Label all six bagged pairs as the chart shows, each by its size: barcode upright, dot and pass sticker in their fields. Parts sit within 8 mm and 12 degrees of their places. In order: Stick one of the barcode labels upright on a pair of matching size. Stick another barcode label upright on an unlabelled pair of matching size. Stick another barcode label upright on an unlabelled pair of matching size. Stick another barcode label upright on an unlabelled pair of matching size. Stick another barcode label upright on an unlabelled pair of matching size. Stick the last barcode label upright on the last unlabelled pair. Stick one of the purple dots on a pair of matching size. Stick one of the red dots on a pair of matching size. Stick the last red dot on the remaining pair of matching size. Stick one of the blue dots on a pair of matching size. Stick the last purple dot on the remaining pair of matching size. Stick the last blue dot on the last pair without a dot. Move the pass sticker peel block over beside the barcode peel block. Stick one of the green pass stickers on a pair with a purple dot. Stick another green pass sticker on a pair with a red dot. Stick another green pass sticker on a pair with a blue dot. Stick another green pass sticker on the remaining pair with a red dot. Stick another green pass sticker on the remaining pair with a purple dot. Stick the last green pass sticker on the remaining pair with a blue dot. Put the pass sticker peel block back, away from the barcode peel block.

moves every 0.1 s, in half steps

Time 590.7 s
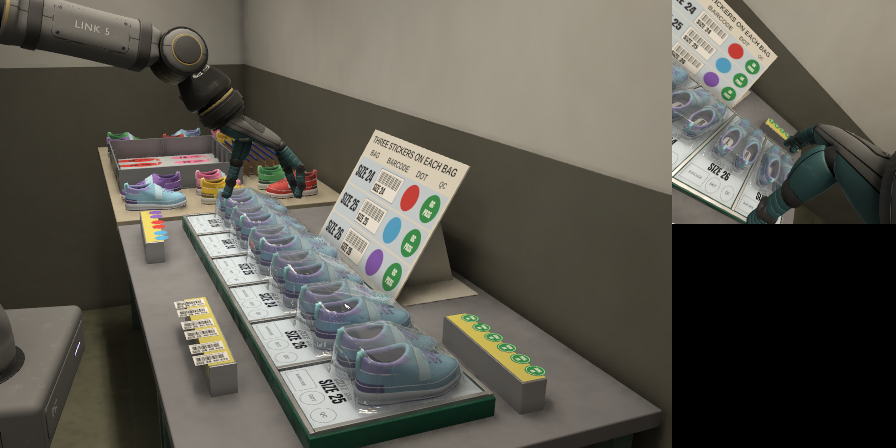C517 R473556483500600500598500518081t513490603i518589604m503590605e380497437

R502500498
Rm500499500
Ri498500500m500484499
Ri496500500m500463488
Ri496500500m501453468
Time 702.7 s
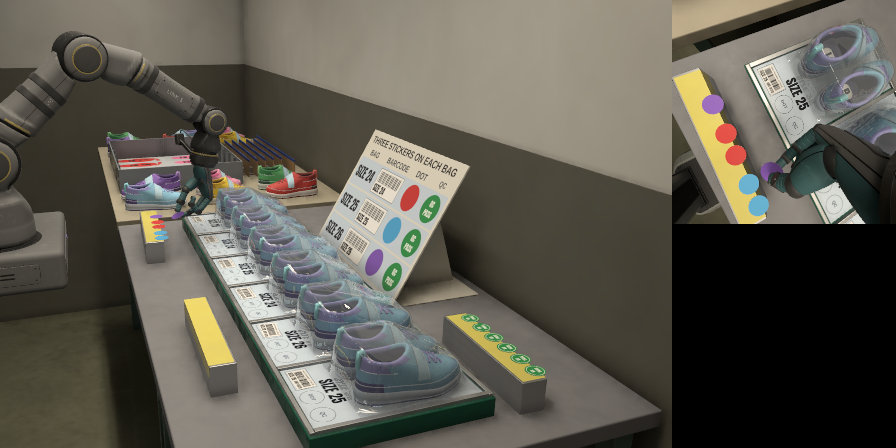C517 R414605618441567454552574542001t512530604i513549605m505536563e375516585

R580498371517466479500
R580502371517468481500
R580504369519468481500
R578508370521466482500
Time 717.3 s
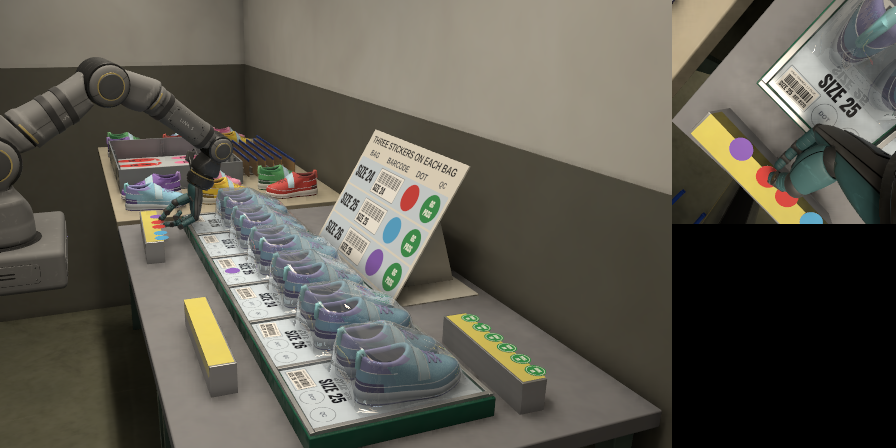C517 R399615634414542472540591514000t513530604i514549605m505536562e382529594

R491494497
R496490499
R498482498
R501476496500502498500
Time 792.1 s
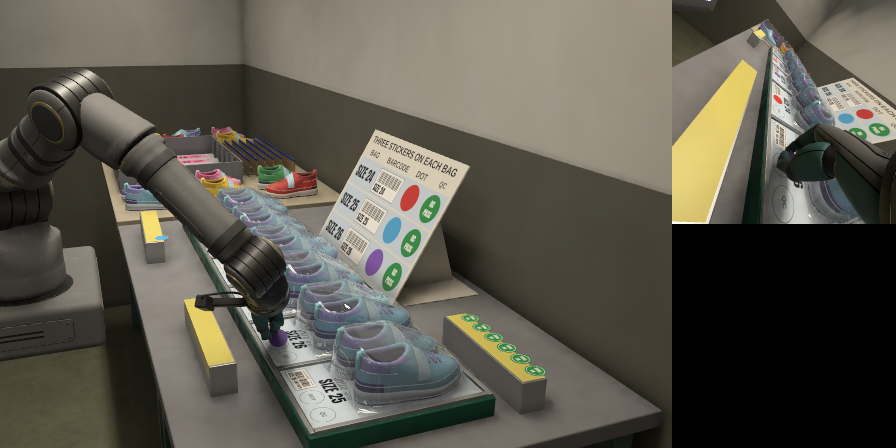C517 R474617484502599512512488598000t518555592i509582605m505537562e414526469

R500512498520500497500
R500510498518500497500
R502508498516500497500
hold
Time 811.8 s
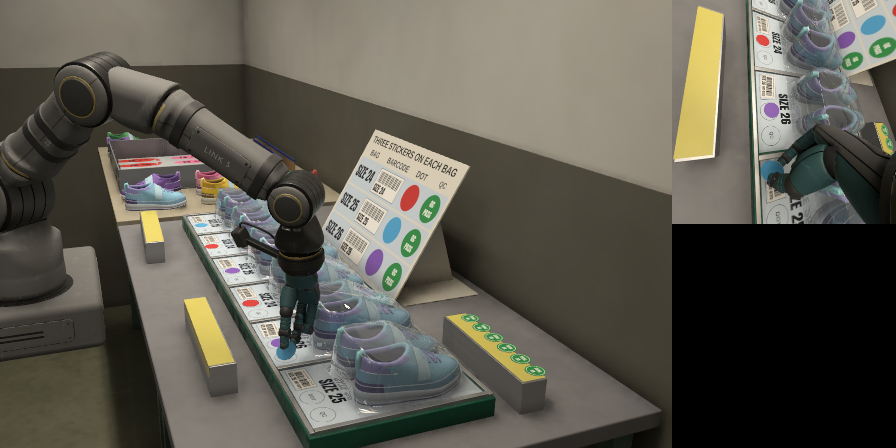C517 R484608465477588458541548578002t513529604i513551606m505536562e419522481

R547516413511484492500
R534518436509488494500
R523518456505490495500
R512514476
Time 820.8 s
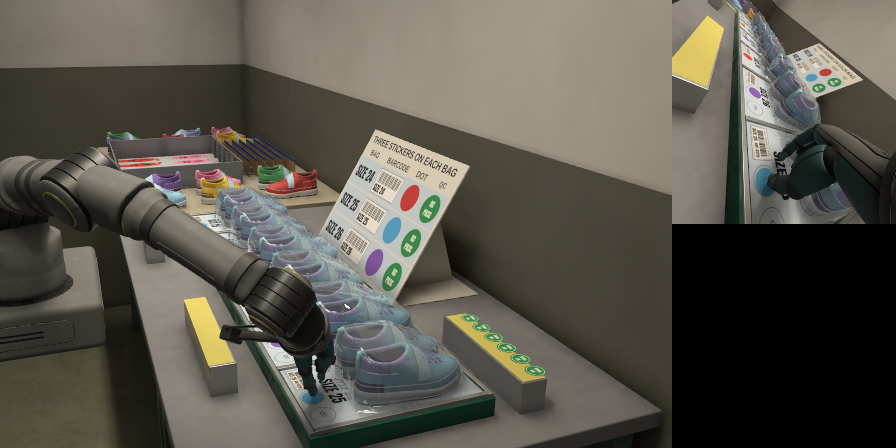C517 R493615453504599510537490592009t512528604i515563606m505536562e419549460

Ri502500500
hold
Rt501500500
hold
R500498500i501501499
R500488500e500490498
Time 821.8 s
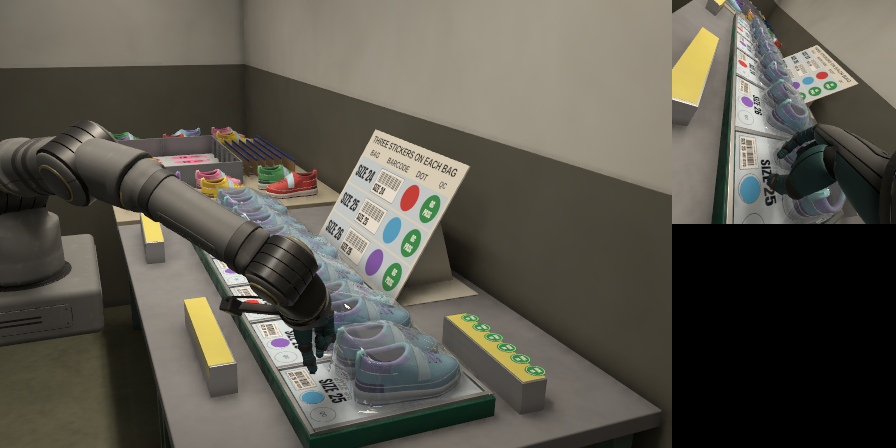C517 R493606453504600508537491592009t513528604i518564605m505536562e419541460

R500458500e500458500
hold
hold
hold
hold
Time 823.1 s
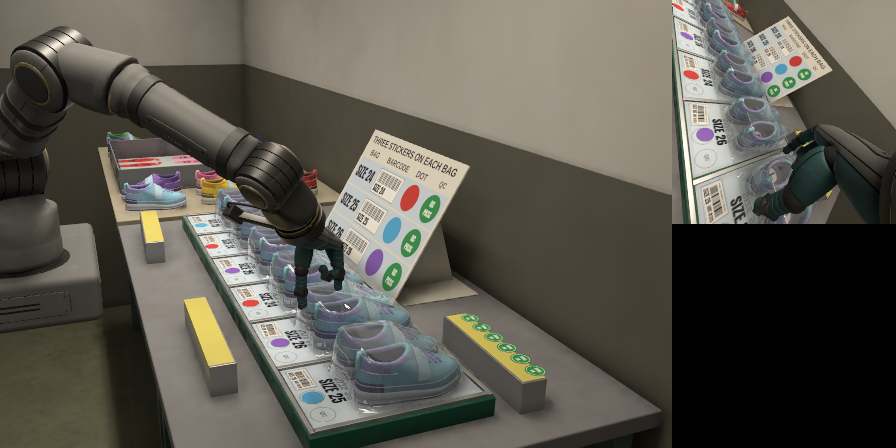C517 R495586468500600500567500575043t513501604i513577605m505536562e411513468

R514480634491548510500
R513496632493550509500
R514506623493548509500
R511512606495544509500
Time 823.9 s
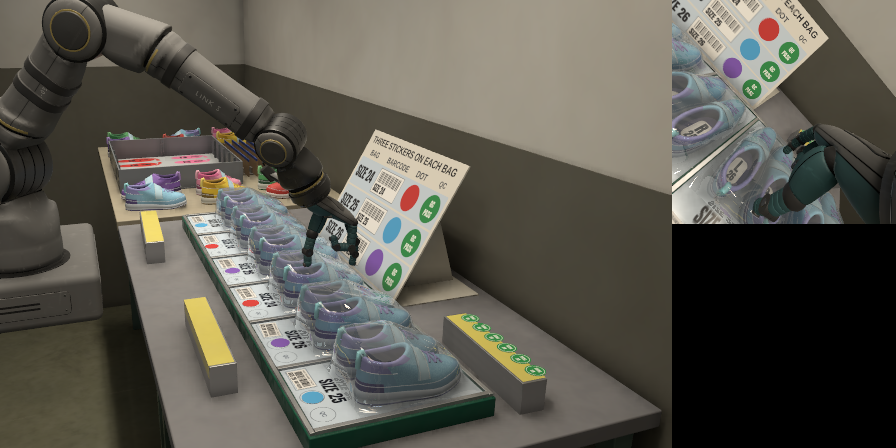C517 R498589502489599496593512534044t513501605i513577605m505536562e412500493

hold
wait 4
R500500498
R500502498
hold
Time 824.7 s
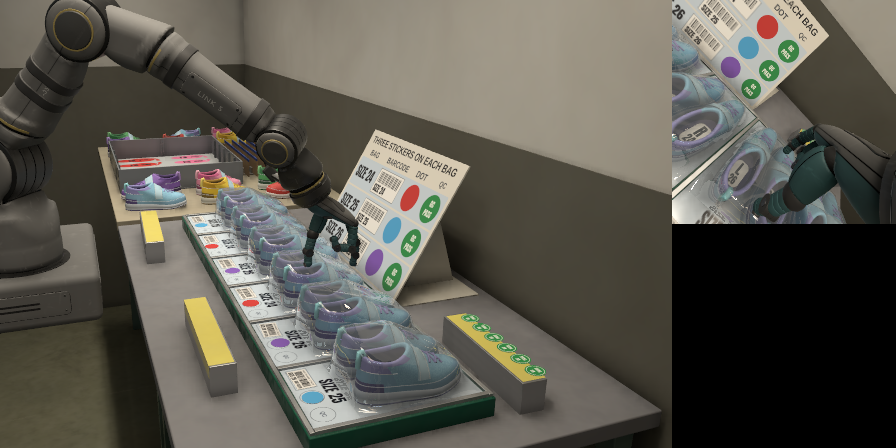C517 R498590503489599496594512533044t513501605i513577605m505536562e412500495

hold
hold
B500499500
B503493500
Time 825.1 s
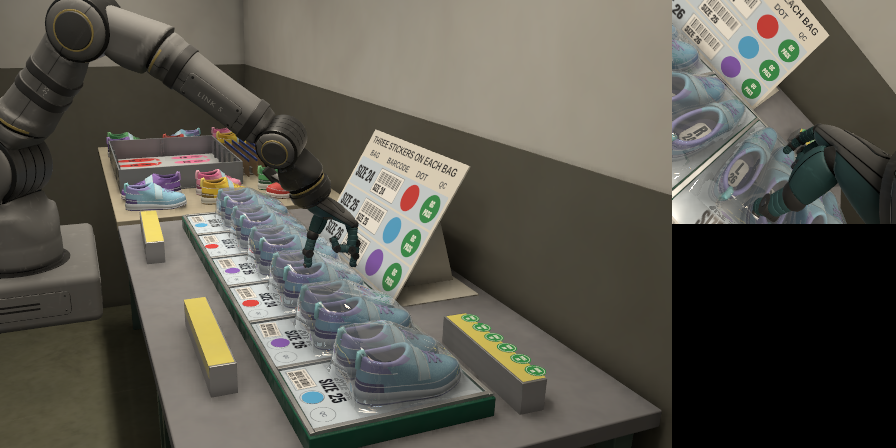C517 R498590502489599496594512533044t513501605i513577605m505536562e412500494

B508481500
B513467500
R505502493 B517456500
B521449500
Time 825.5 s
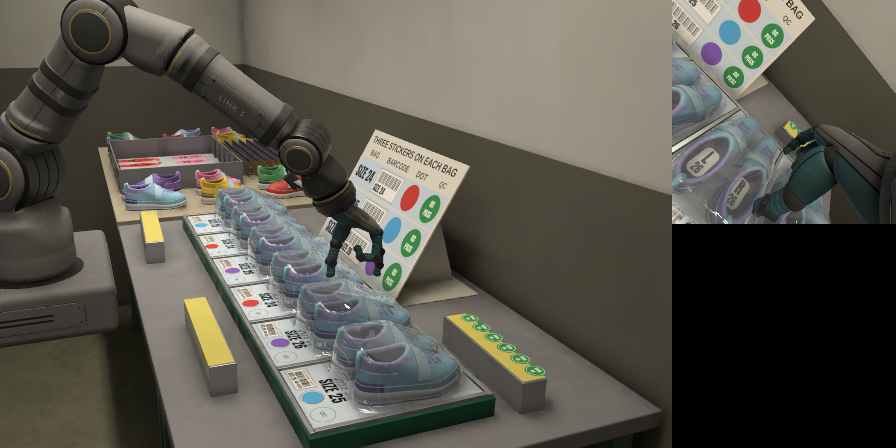C517 R509590490489599496594512533044t513501605i513577605m505536562e422500484

B523445500
B522445500
B520449501
B517457501
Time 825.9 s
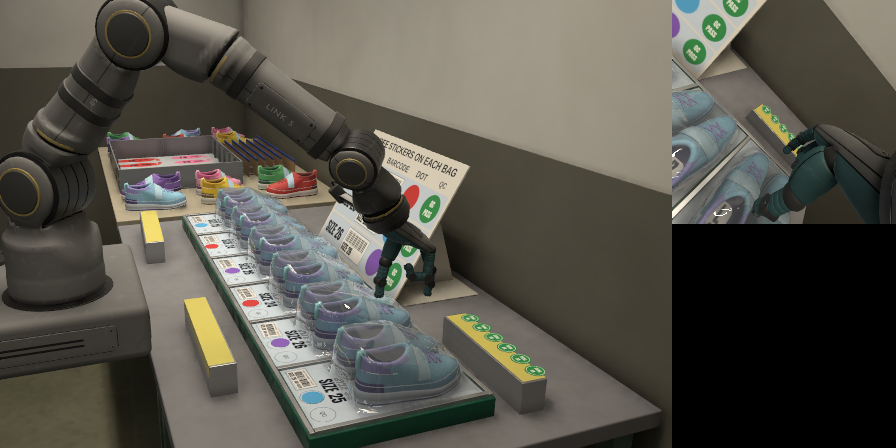C517 R526590472489599496593512533044t513501605i513577605m505536562e439500466

B513467500
B508480500
hold
hold
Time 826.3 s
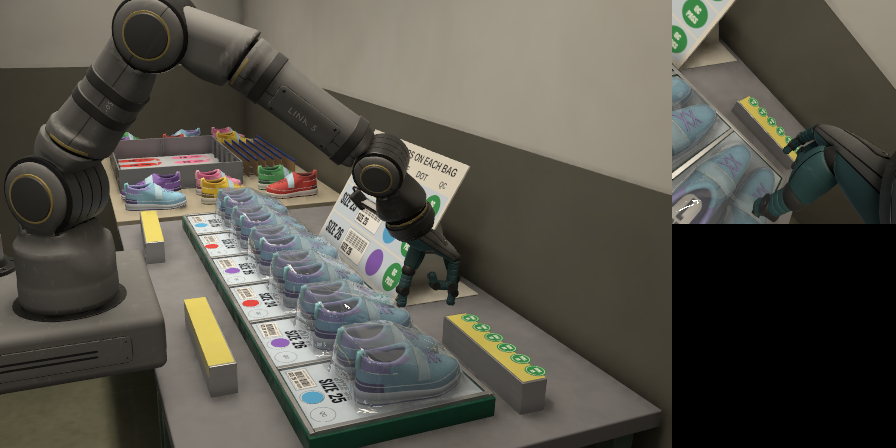C517 R531590467489599496593512533044t513501605i513577605m505536562e446500459

hold
hold
hold
hold
hold
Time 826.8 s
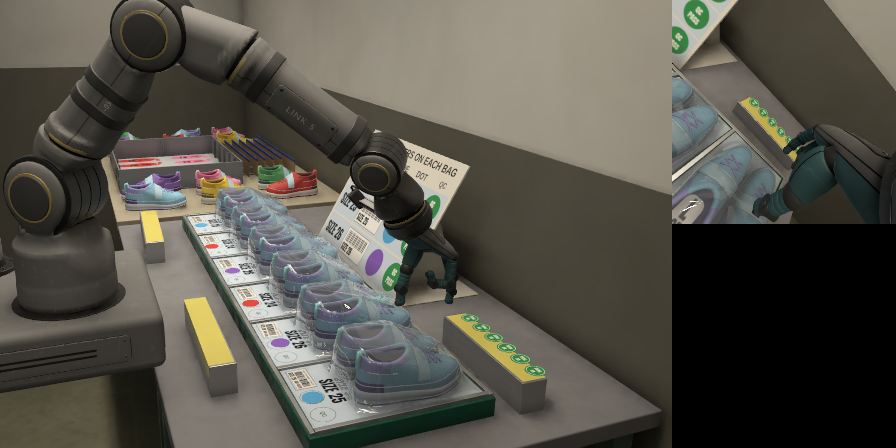C517 R531590467489599496594512533044t513501605i513577605m505536562e445500459

R522498511
R544496523
R571498537
R589504546
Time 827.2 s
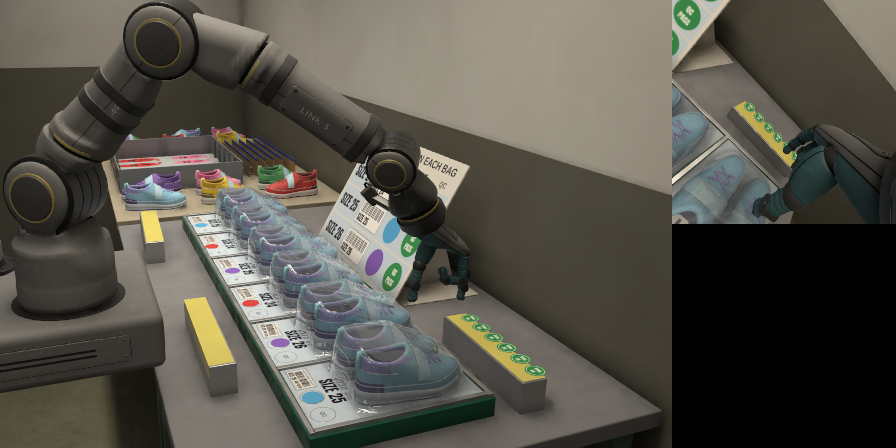C517 R537589470488599496593512534044t513501605i513577605m505536562e450503461

R602516552
R606530554
R591546546
R567556536
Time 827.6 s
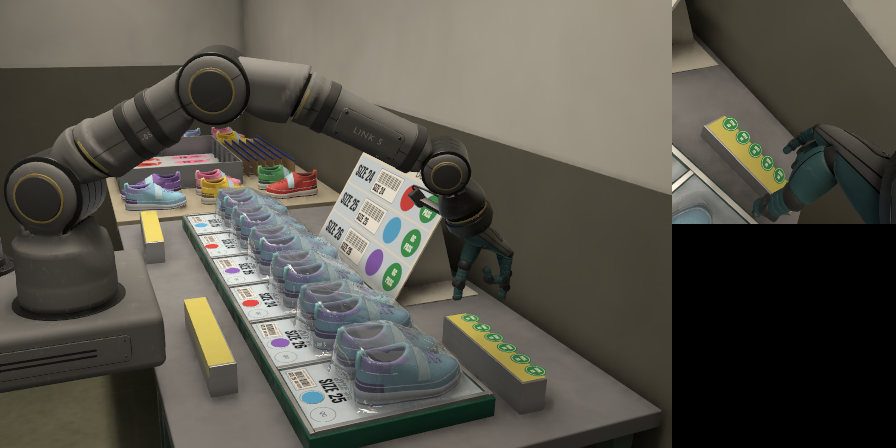C517 R555594479488599496593513533044t513501605i513577605m505536562e463519466

R540556522
R522548511
R509530503
hold
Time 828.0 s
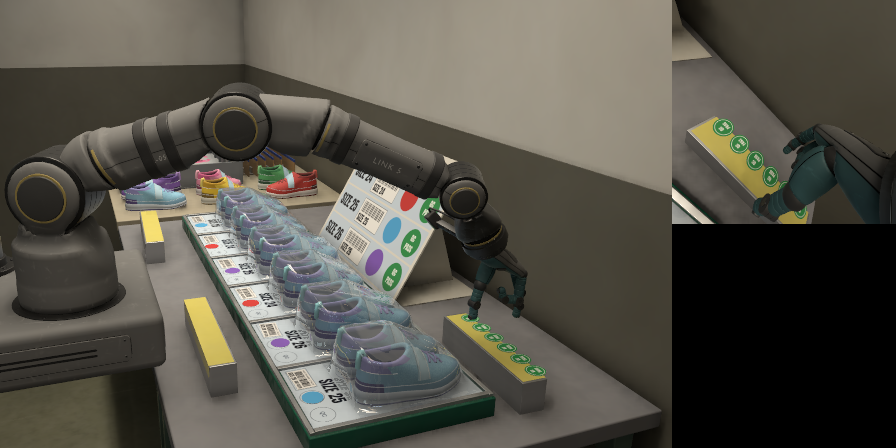C517 R560602482488599496593512533044t513501605i513577605m505536562e468529468

hold
hold
hold
R500526500
R500554500500502500500
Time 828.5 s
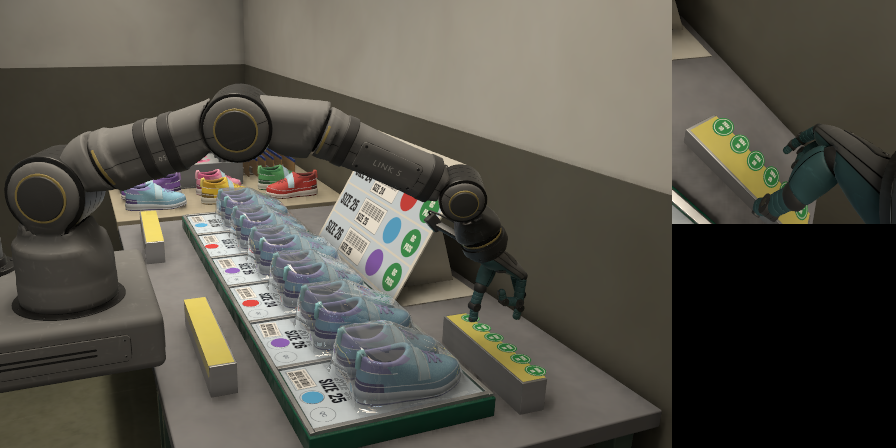C517 R560604482489599496594512533044t513501605i513577605m505536562e468529468

R502568500
R502564500
R500552500
R500542500
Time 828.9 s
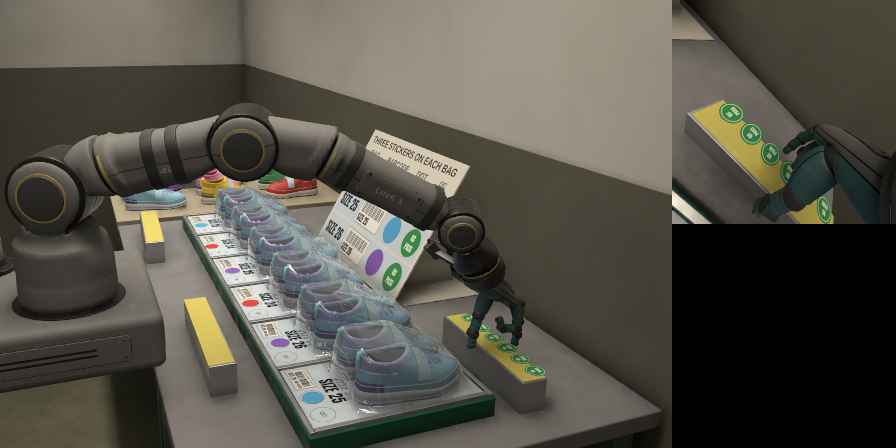C517 R561615482488599496594512533044t513501605i513577605m505536562e470536468

R500524500
hold
hold
hold
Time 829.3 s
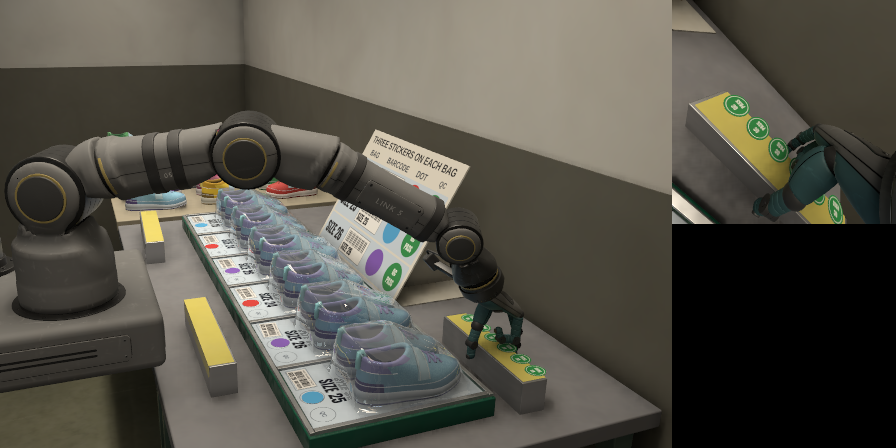C517 R561618482489599496594512533044t513501605i513577605m505536562e470538468

R498500498t500501500i500495501
Rt500503500i500493501
R496498499i500494500
R496498499t500503500i500496500
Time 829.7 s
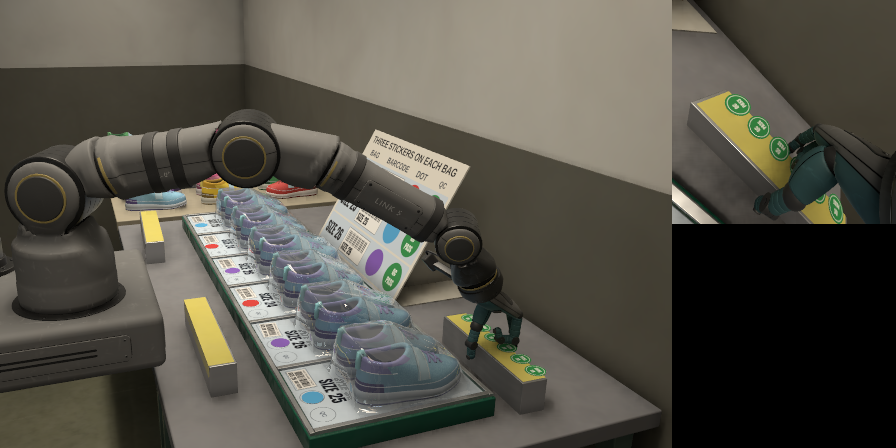C517 R560618482489599496594512533038t513503605i513571605m505536562e470537468

R496498499t500503500i500496500
R495500497t500503500i500495500
Rt500503500i500495500
Rt500503500i500495500
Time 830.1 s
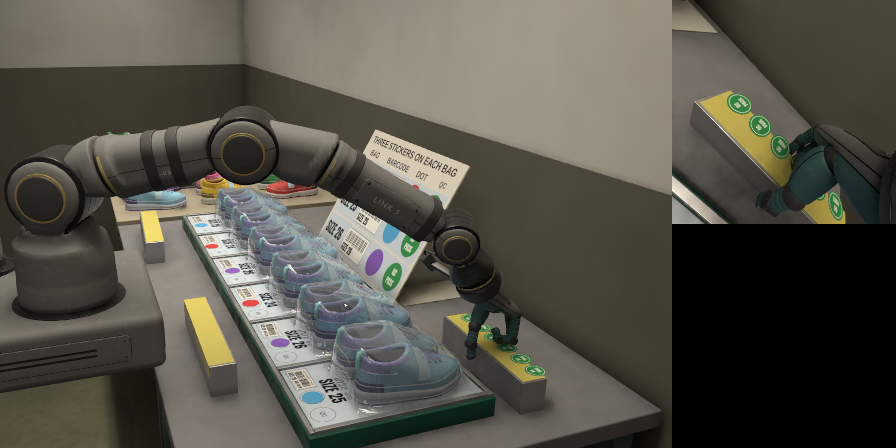C517 R559618482489599496594512533032t513507605i513566605m505536562e470536468

Rt500503500i500495500
Rt500504500i500500499
Rt500504500i500501500
Rt500504500
Rt500505500
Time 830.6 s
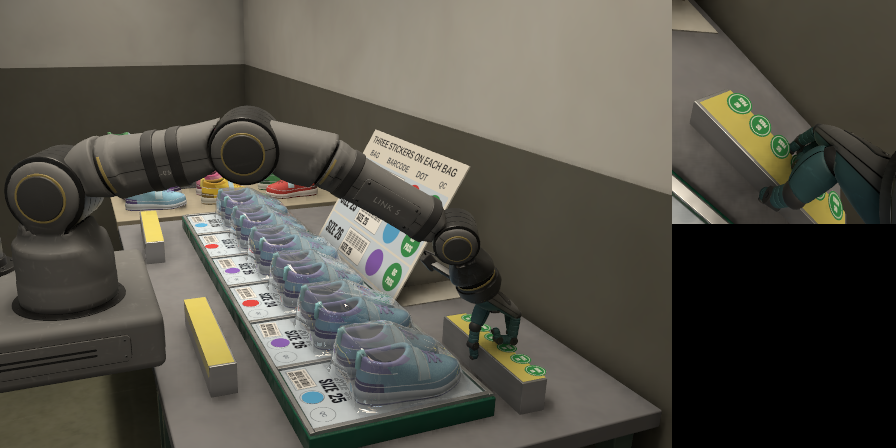C517 R559618482489599496594512533027t513512605i513566606m505536562e470536468

Rt500505500
Rt500505500
Rt500501500i500498500
Rt501513497i502485497m500500499
R500498500t502526492i503473492m500500497
R500494500t503534487i504466487
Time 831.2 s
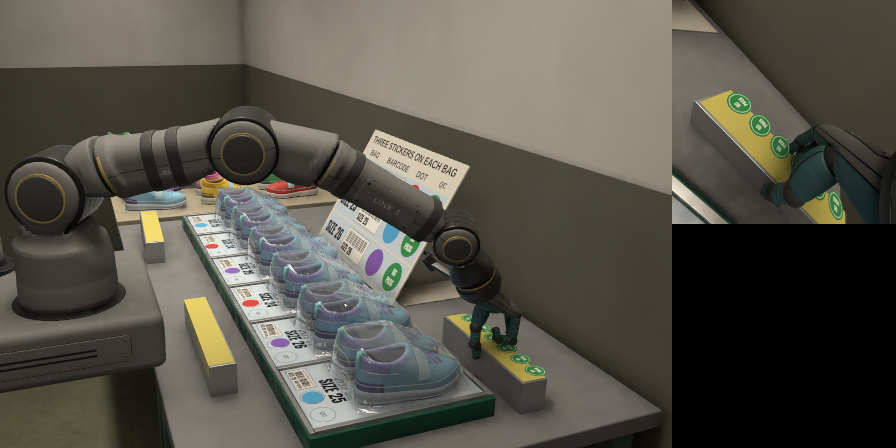C517 R559618482489599496594512533021t513517604i513563605m505537561e470536468

R498486500i504468488m500500497
R500476500t503534487i504466487m500500497
R500464500
R500446500m500500497
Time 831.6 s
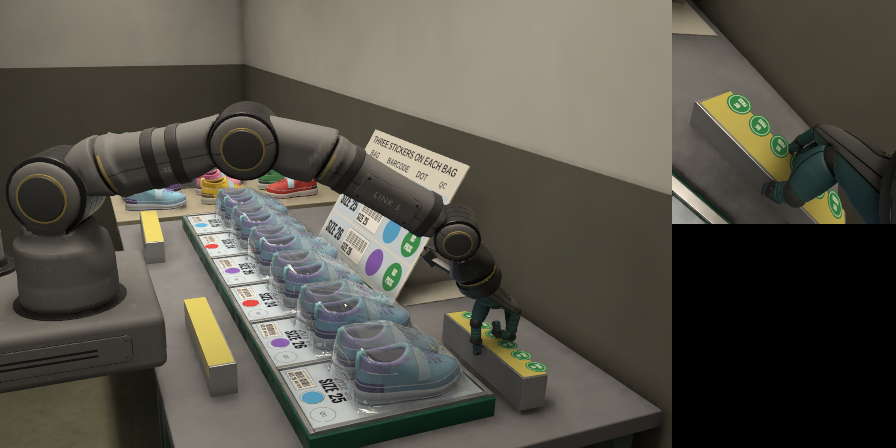C517 R559616482488599496594512533020t513518604i513564605m505537557e469535468

R500434500
R498422500
R496420499m500500498
R489416494
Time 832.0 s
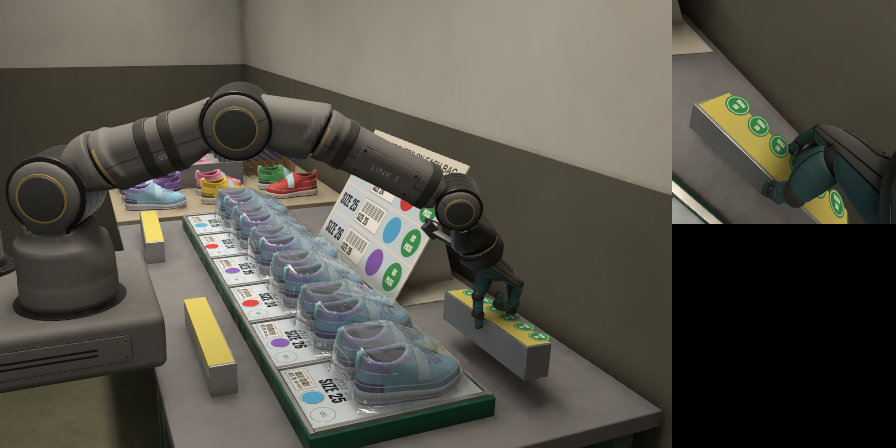C517 R559604482489599496594512533020t513518604i513564605m505537555e467528468

R478416489
R465416481m500501499
R451420475
R441430471
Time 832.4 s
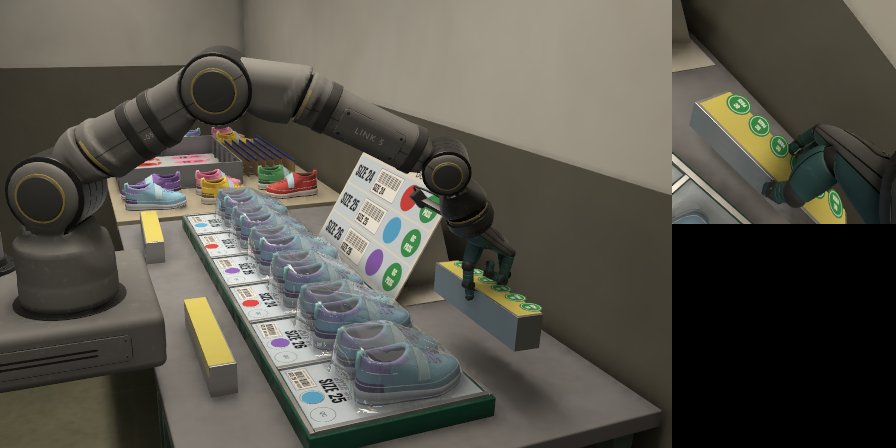C517 R553591478489599496594512533020t513518604i513564605m505537553e462517466

R430442467
R425456464
R425468462
R432480467
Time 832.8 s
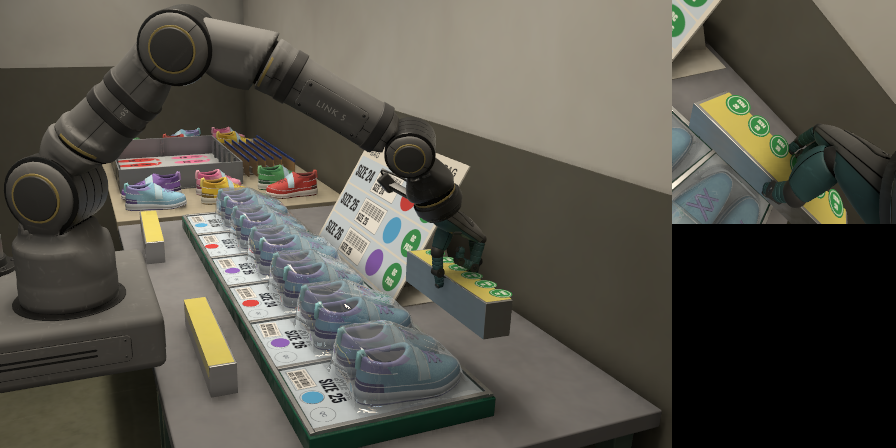C517 R540585472489599496594511533020t513518604i513564605m505538553e451504463

R439486471
R452490477
R463492484
R478494489
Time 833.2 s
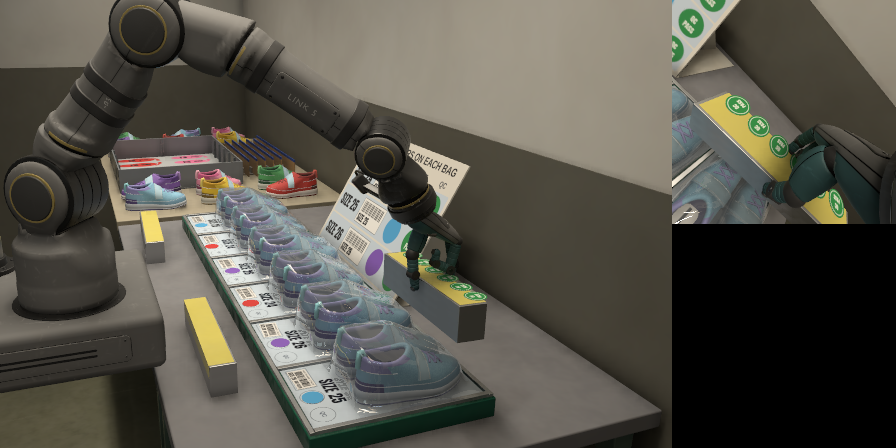C517 R532585468489599496594512533020t513518604i513564605m505538553e444499461

hold
R498492498
hold
hold
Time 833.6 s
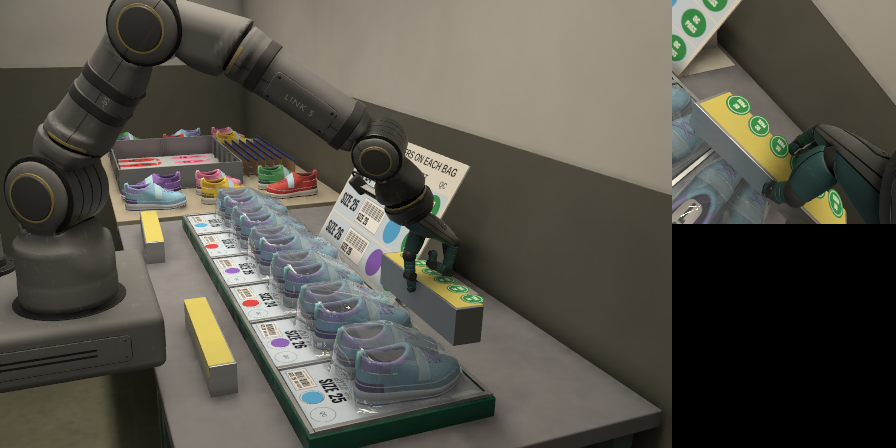C517 R531585468489599496594512533020t513518604i513564605m505538553e444499460

hold
hold
R498490500
hold
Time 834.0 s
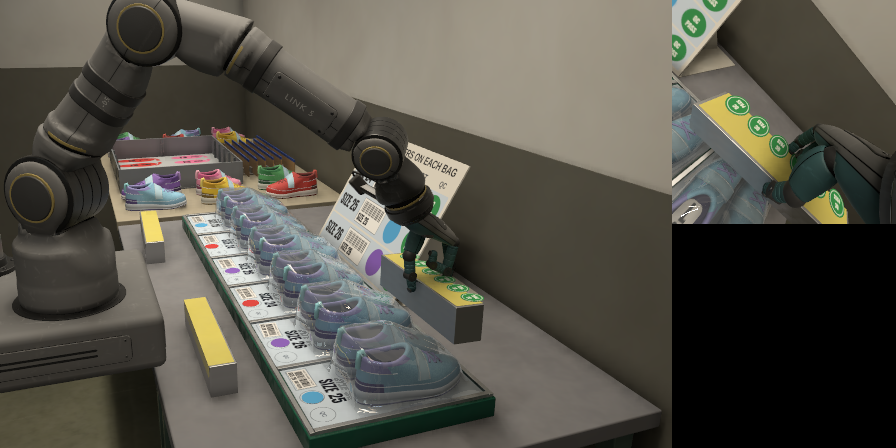C517 R531585468489599496594512533020t513518604i513564605m505538553e444499460

hold
hold
B499500500
B492505500
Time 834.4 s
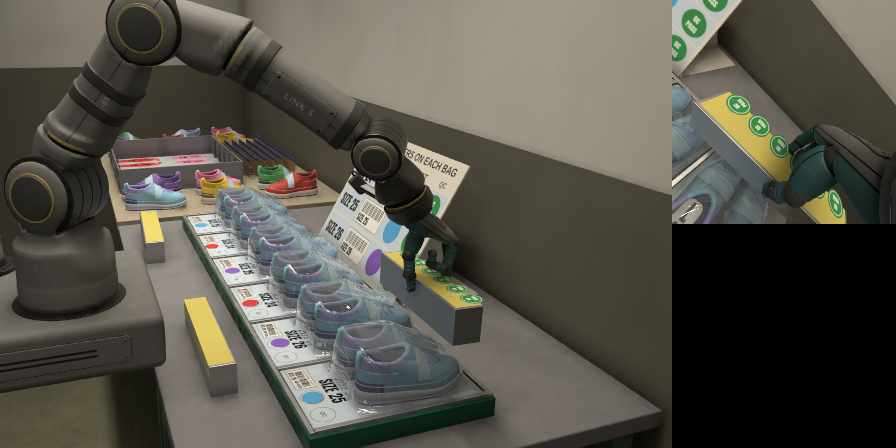C517 R531585468488599496594512533020t513518604i513564605m505538553e443498460

B479513499
B467521499
B461524499
B464522498
